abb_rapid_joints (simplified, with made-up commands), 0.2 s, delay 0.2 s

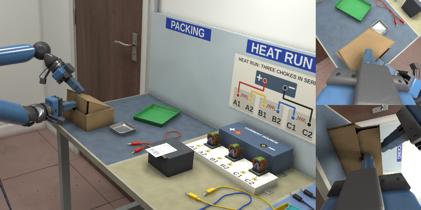R joints -41 -9 70 -137 -32 53, 468 18 91, 94 34 -7, 6 3 100, 0. L joints -13 -7 103 23 -57 -33, 509 43 139, 55 -46 -70, -64 -77 0, 0. Torso joints 794. Base. Camera -52 -1445 719, 50 78 -37, 85 -52 5
T_ROB_R: MoveAbsJ [-41.3,-9.1,70.0,-137.1,-32.2,53.0], v10, fine, tool0;
T_ROB_R: g_MoveTo 0.0;
T_ROB_L: MoveAbsJ [-12.9,-6.6,103.4,22.8,-56.8,-32.9], v10, fine, tool0;
T_ROB_L: g_MoveTo 0.0;
Set_torso [794.5];
Set_base [0.0,0.0,0.0];

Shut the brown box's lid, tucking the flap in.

T_ROB_R: MoveAbsJ [-41.1,-8.9,69.6,-137.7,-32.3,53.5], v20, fine, tool0;
T_ROB_R: g_MoveTo 4.1;
T_ROB_L: MoveAbsJ [-13.1,-6.8,102.3,22.9,-55.9,-33.2], v30, fine, tool0;
T_ROB_L: g_MoveTo 4.1;
Set_base [-0.1,0.1,0.0];
